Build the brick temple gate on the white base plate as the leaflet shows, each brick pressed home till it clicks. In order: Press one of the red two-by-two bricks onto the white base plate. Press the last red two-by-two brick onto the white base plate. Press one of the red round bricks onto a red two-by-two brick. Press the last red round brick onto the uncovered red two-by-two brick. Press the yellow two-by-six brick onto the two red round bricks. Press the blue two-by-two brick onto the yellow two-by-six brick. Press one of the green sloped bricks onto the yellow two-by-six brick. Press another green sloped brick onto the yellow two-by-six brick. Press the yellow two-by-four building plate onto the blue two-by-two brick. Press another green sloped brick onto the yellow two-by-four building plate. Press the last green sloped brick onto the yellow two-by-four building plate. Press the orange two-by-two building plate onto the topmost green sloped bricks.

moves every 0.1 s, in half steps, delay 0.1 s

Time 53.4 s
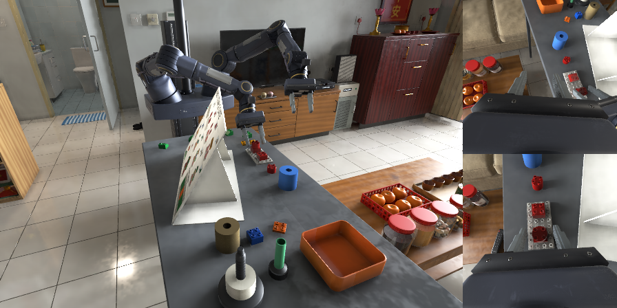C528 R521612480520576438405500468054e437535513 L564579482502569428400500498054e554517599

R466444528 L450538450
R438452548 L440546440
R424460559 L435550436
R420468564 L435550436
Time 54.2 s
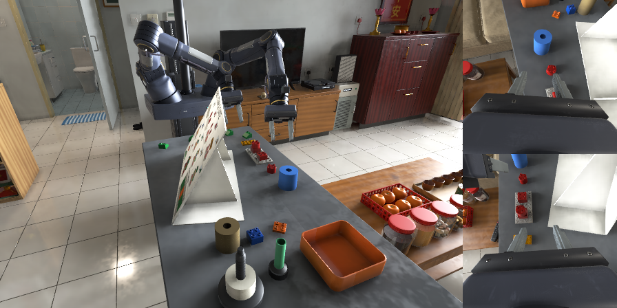C528 R497595499521576438405500468054e419514513 L541600457501570428400500498054e542528572

R403468497 L463544453
R405470473 L479534468
R410470459 L491518484
R412470451
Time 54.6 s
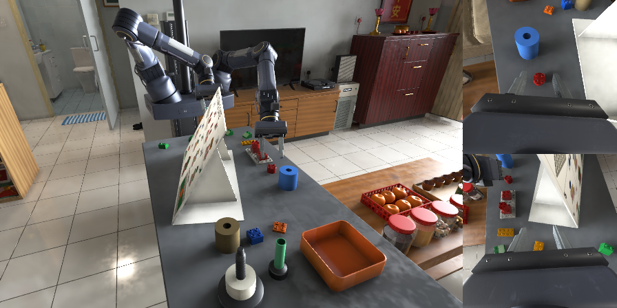C528 R477588499521576438405500468054e400504516 L532610446502570428400500498054e534539561

R412472448e405470536
R419472451e415474540 L502498503500500500500
R433476460 L501498502
R455484473
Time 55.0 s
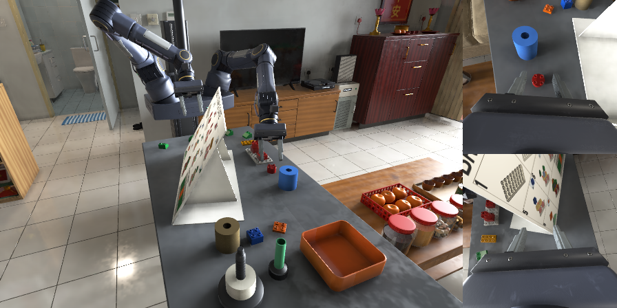C528 R458582488521576439405500468054e379496524 L532611445502569428400500498054e533540561

R478492487
R492496496
hold
hold
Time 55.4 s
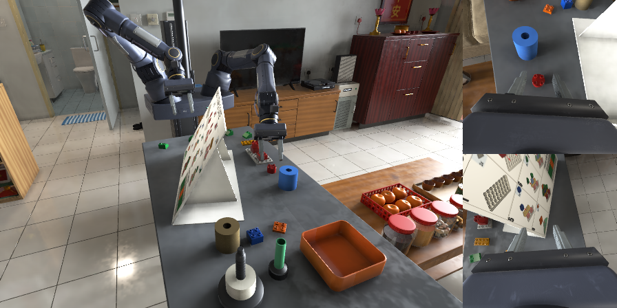C528 R452580484521576439405501468054e374493529 L532611445502570428400500498054e533540561

hold
hold
R501498504
L501498504
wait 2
R501500502
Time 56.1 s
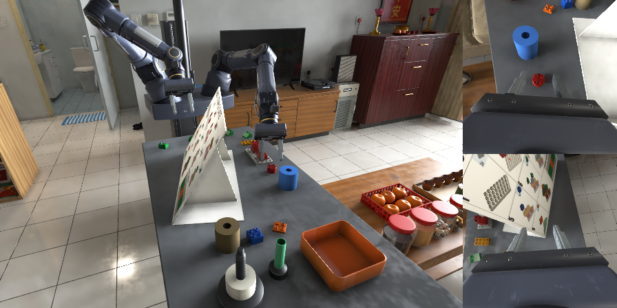C528 R452580485521576439405500469054e374493529 L532611446502570428400500498054e533540561

hold
hold
hold
hold
L500516497
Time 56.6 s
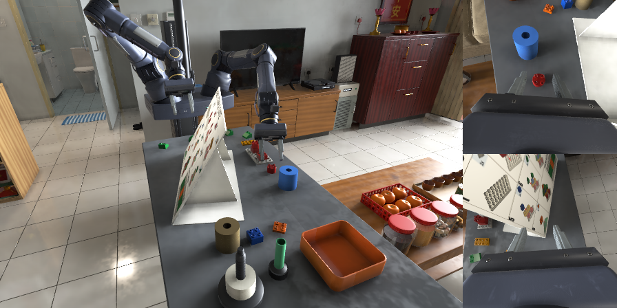C528 R452580485521576439405500469054e374493528 L532611446502570428400500498054e533540561

L500534493500498500500
L500542493
L501530494
L502516499
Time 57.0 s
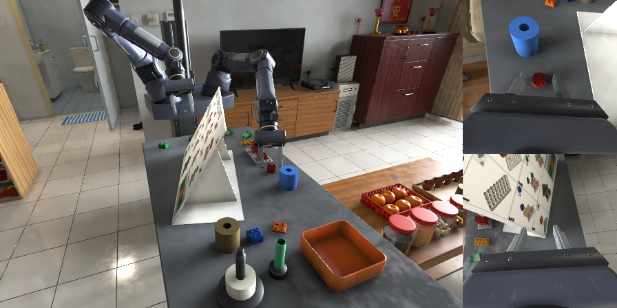C528 R452580485521576439405500469054e374493528 L532618444502570428400500497054e532546559

L498504501
hold
L498498501500500500460
L500498503500500500460
L500498503500500500460
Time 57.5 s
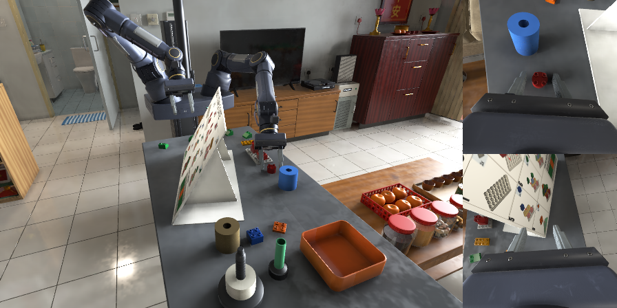C528 R452580485521576439405500469054e374493528 L533619443502570428400500497054e531548558

hold
L500498503500500500460
L500498503500500500469
hold
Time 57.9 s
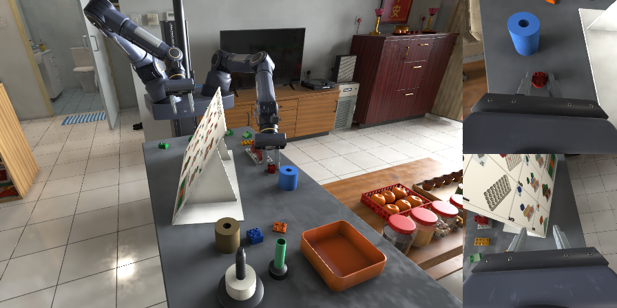C528 R452580485521576439405500469054e374493528 L533619444502570428400500497030e531548558

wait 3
R511510519497504500500 L498470504
R527524537497508500500 L494444512498498501500
R539536553497510500500 L484442542500490500500e489398516
R545544561494512499500 L476456572500484500500e455360513
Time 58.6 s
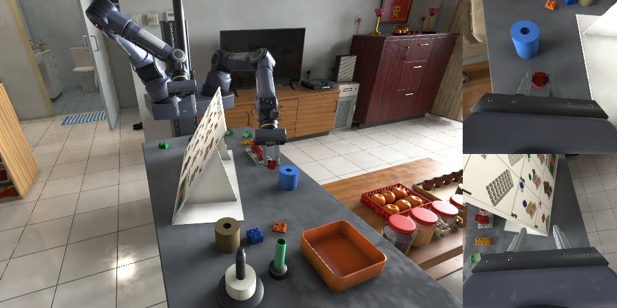C528 R455583488519576437404500471054e378495525 L532613444502569428400500496030e532543559

R542540556494512499500 L478468578502484499500e428370506
R536534548497510500500 L481480571502484499500e407398499
R531530542497510500490 L479486565502486499500
R534534547497510500500 L477486569501486502500e354434491
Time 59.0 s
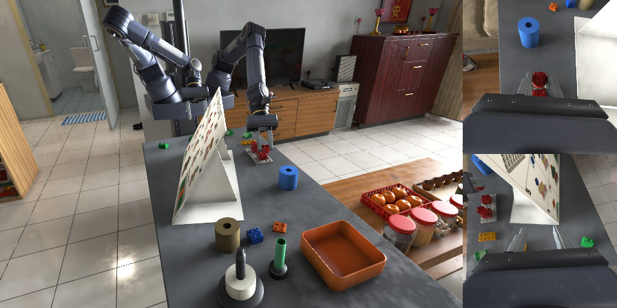C528 R464591500514573434402500479054e396503516 L528606459511569429401500485030e518515561

R537536550496510498500 L477482574500482500500e360452499
R540542555496512498500 L481484571500482497500e375468505
R546548558496514501500 L486496558500484497500
R544552552496512501500 L490510537500488500500
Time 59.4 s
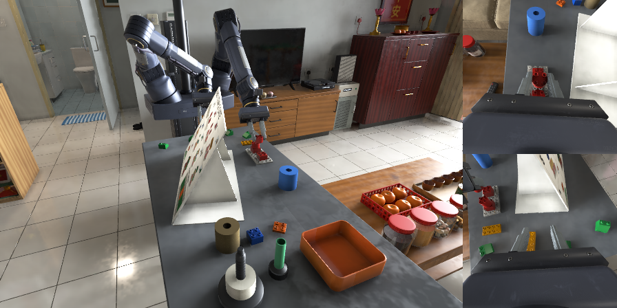C528 R471599509510572431401500486044e416512513 L524603472518569430403499475030e488503561

R533548531497508500500e567552503 L496508515
R518538511 L496502505
R507518502500502500500
hold
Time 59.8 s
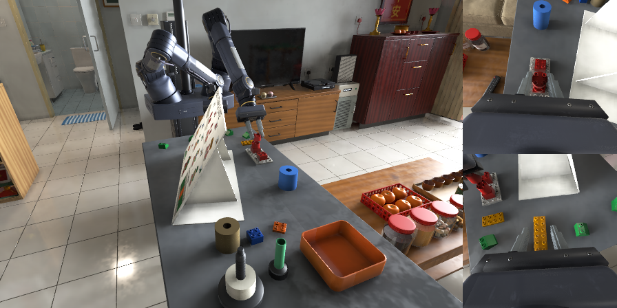C528 R479610517504570429400500494044e432523514 L522604479522569432405499468030e479504561

hold
hold
hold
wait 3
L507500482
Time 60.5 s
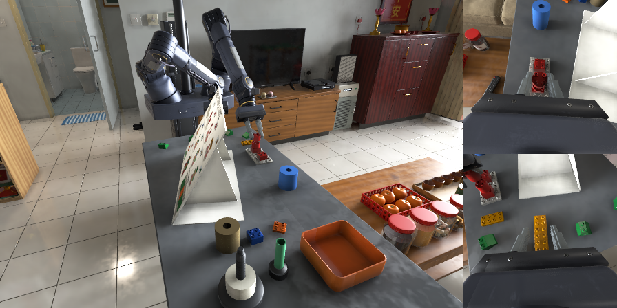C528 R479611517504570429400500495044e433523515 L522604479522569432405500469030e479504561

L513500461499500498500
L518500450
L516500451
L513504461
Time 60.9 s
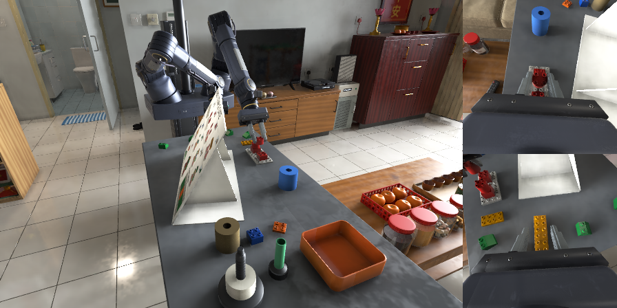C528 R479611517504570429400500495044e433523515 L525605470523569431405500468030e485506559

L508508474
L503512488
L502516496
L500520500
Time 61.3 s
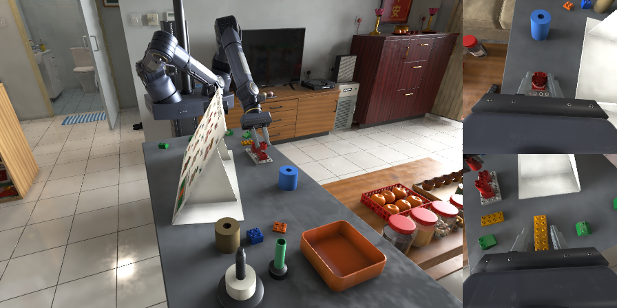C528 R479611517504570429400500495044e433523515 L527607465523569431405500469030e492510557

L498520501
hold
hold
L500498503
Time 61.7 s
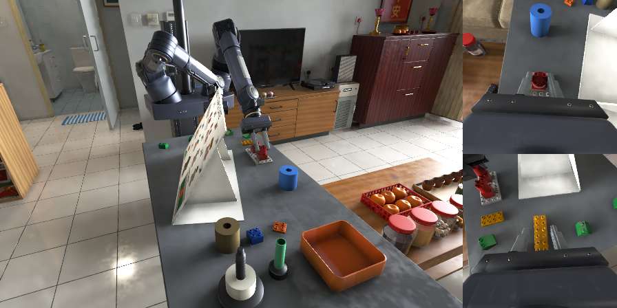C528 R479611517504570429400500495044e433523515 L527611465523569431405500469030e490514555

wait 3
L500502503
L500504503
L498504501
L498504501
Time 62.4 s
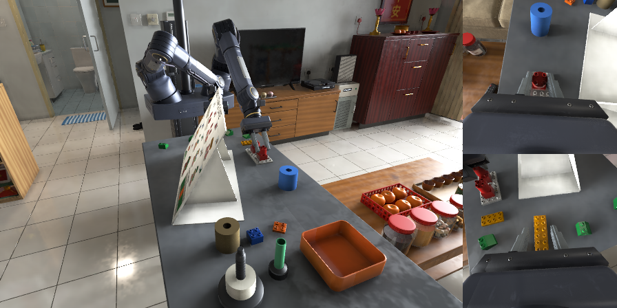C528 R479611517504570429400500495044e433523515 L527611465523569431405500469030e490514554

L498508501
L498510501
L500514503
L500520503500500500500
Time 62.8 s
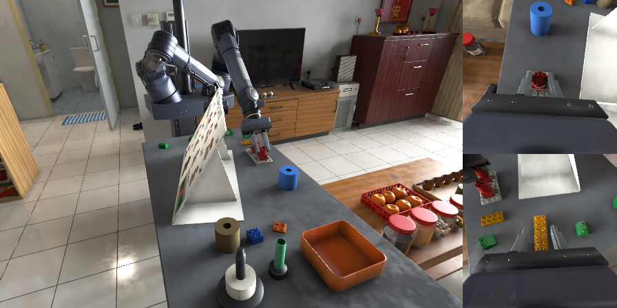C528 R479611517504570429400500495044e433523515 L527612465523569431405500469030e488515554

hold
hold
hold
hold
hold
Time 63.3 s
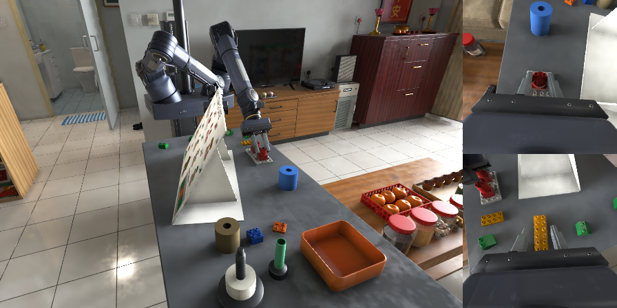C528 R479611517504570429400500495044e433523514 L527613464523568430405500469030e487516553

R499516496499502498500
R500534490
R500538490500502500500 L498506504
R500532493 L498498504
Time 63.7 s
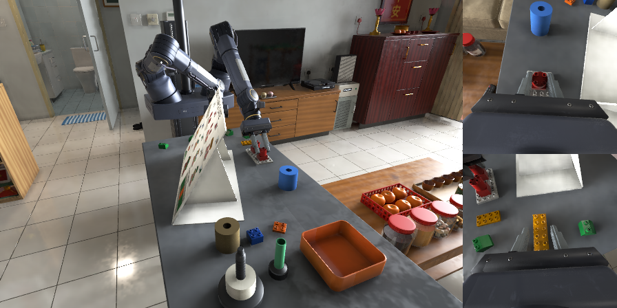C528 R480616516503570428400500496044e434526514 L527613464523568430405500469030e487516553

R499518498
L500496503
hold
R498498501500500500460 L498496501500500500524
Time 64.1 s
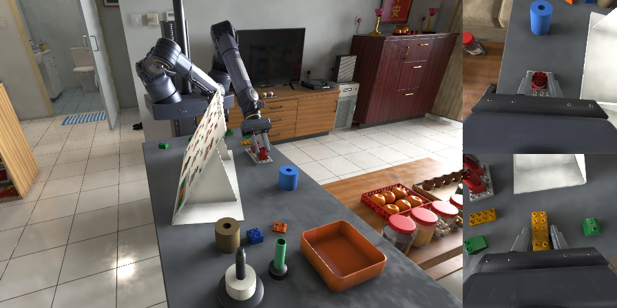C528 R480619515503570428400500496044e435529513 L527613465523569431405500468030e488516554

R498498501500500500460
R498498501500500500460
hold
hold
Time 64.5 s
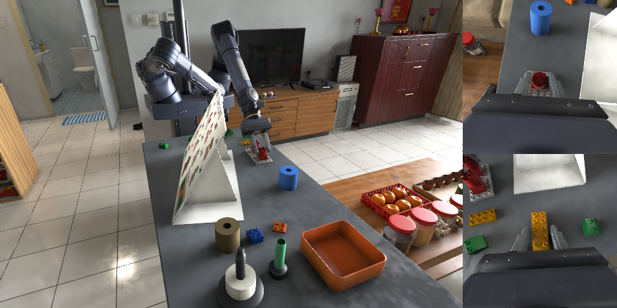C528 R479619515503570428400500496044e435529513 L527612465523569431405500468045e488515554

hold
hold
R500500503500500500460
R500500503500500500469
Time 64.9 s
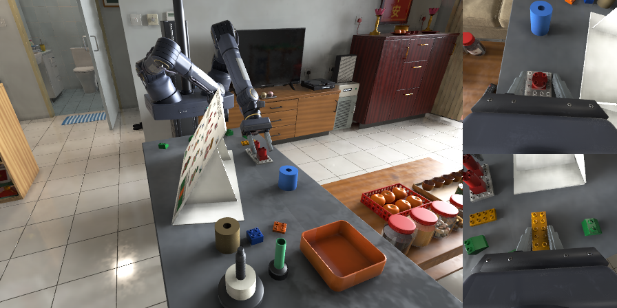C528 R479619515503570428400500496031e435529513 L527612465523569431405500468054e488515554

hold
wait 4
R502474499 L502472503
R510448493500498500500 L511444504
R537444475500492500500 L540436510
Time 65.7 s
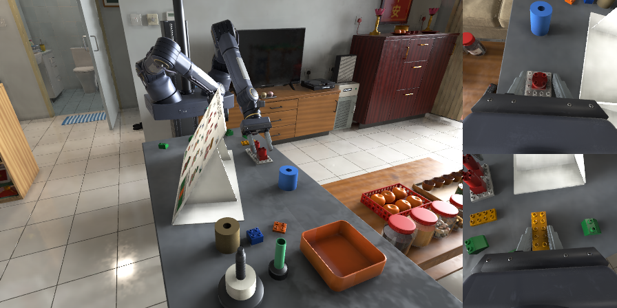C528 R480617515503570428400500496030e434528514 L527610465523569431405500469054e489513555

R564456458498486501500 L572444517500502500500
R581464445497484500500 L593450518
R584472443499482498500e498504497 L597456520498502501500
R585474440499482498500e502512496 L601462520497504500500
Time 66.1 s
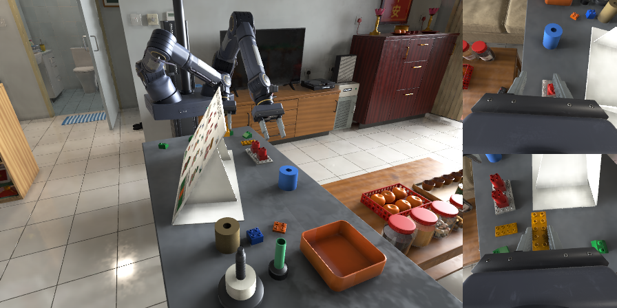C528 R492607506509570429401500488030e432522515 L540598467523569431405500469054e512506565

R583476441499482498500 L600474521
R583480441499482498500 L603488521
R579486439500482500500 L607500520498502501500
R559500452500488500500 L600512518498504501500
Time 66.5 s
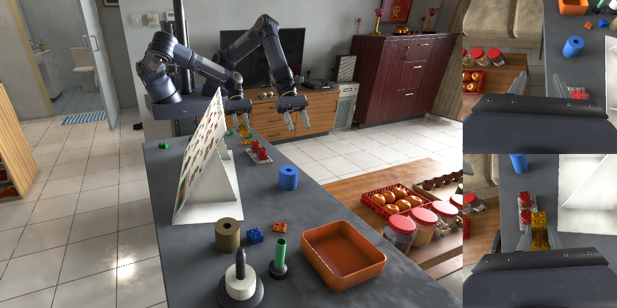C528 R511602493518570430403500475030e434524515 L564592471522568430404500471054e539513580

R538508464499492498500 L599516519
R515508484 L576514516499502498500e541560522
L554510512499502498500e524542512
R497500500 L525502507
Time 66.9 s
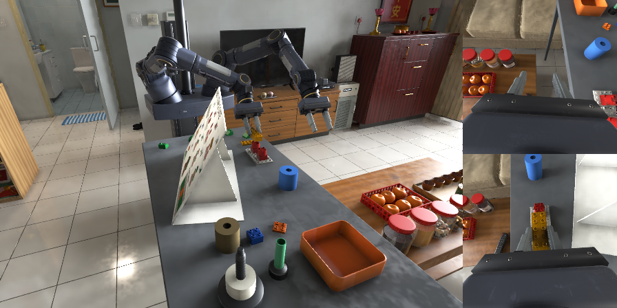C528 R520603485522570432405500469030e437528515 L585596475520568429404500472054e554528588

hold
L497498500
hold
hold
hold
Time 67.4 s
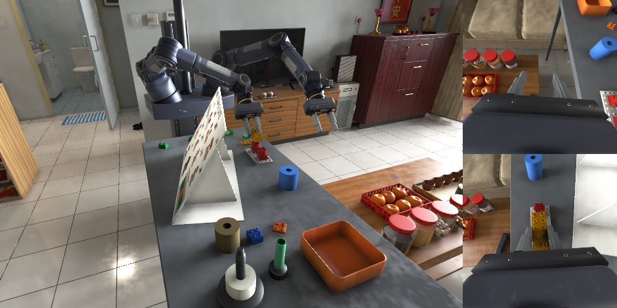C528 R520604485522569432405500469030e437528515 L588597476520568429404500473054e555530589

R496498501 L496496501
L494496499
hold
R497498500
hold
L497498502
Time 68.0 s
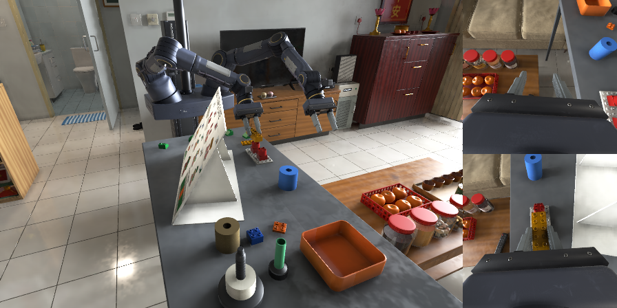C528 R520604485522569432405500469030e437528515 L588596476520568429404500473054e555530588

hold
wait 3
R503498480
R510500460
R514502455
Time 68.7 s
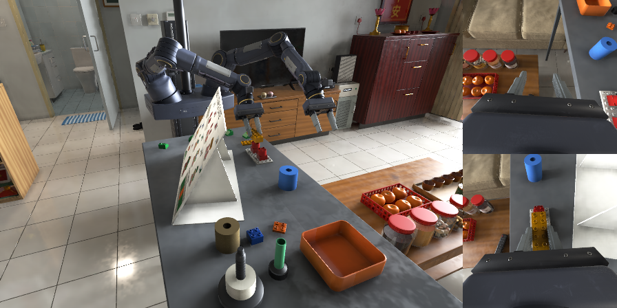C528 R520603483522569432405500469030e437529514 L588596476520567429404500473054e555530588

R512502459500500497500
R509506471
R504508482
R501504492
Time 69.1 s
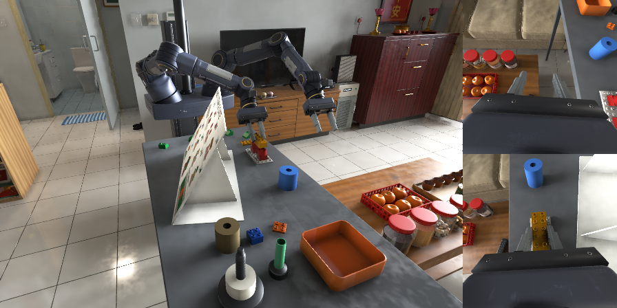C528 R524605474523570432405501469030e438533514 L588596476520568429404500473054e555530588

hold
hold
R496502501
R496504501
R497504502
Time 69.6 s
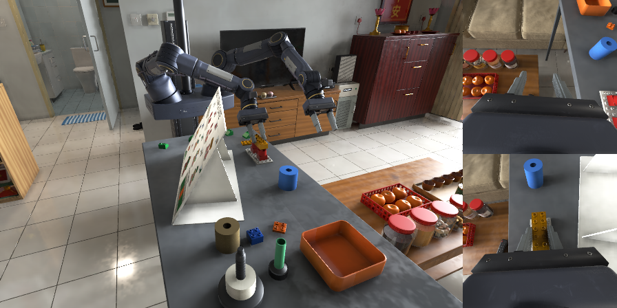C528 R524606473523570432405501469030e438534514 L588596476520568429404500473054e555530589

R498504501
R498506501
R498510501
R498520501
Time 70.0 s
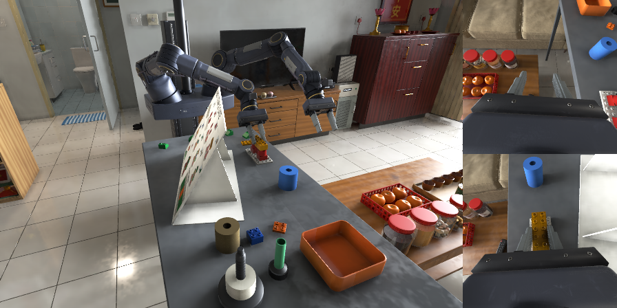C528 R524607473523569432405501469030e438534514 L588596476520567429404500473054e555530589

R498528501
R498530501
hold
hold
